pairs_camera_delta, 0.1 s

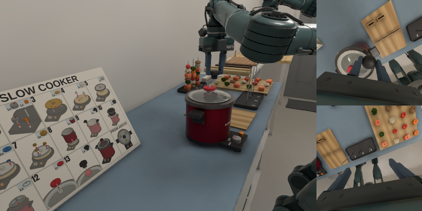R 507 -300 954, 4 92 38, 70 -30 65, 110. L 205 -125 727, 4 92 38, 98 -10 14, 38. Base. Camera 399, -4 -92 -38

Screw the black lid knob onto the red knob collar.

R: position x=+0 y=+0 z=+0 | L: position x=-22 y=+8 z=-46 rotation rx=-0.2 ry=-0.3 rz=-0.4 grip=-38 | base forward=+0 left=+0 turn_left=+0.0
